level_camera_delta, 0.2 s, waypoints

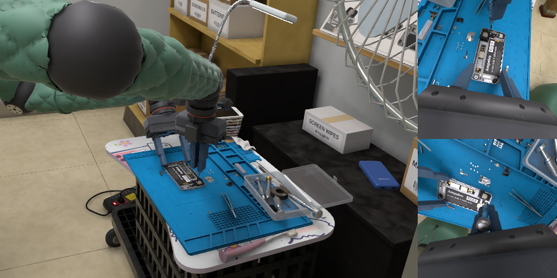R 9 550 1014, 0 100 0, 87 0 -49, 10. L -50 594 1111, 30 74 -61, -89 -1 -45, 57. Base. Camera 618, 3 43 90, 100 -6 0

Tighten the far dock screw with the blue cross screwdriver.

R501500499500537500491 L500502500501500500501
